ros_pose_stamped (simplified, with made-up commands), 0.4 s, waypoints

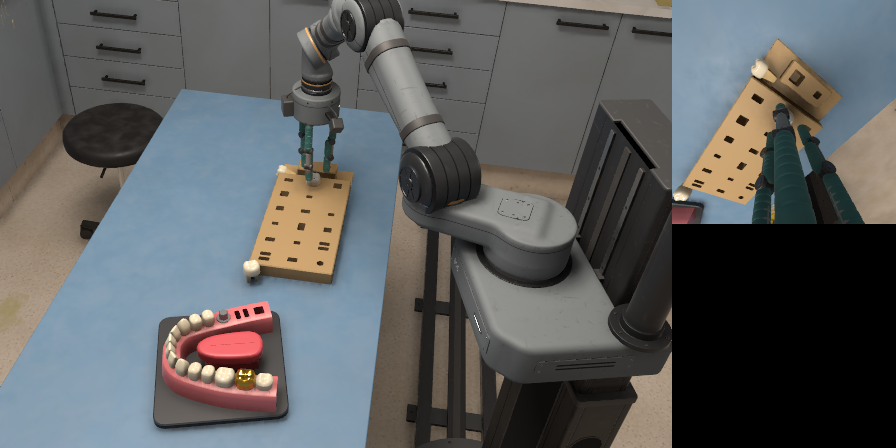R 347 -494 925, 0 0 -100, -42 -91 0, 43. Base. Camera 505 818 1869, -13 -76 -64, -99 12 5
pose: {position: {x: 0.3469, y: -0.4937, z: 0.9247}, orientation: {x: -0.977, y: 0.214, z: 0.001, w: 0.001}}
gripper: {position: 0.0434}
base: {forward: 0.0000, left: 0.0000, turn_left: 0.000}

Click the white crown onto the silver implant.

pose: {position: {x: 0.3471, y: -0.4940, z: 0.9027}, orientation: {x: -0.978, y: 0.210, z: 0.000, w: 0.000}}
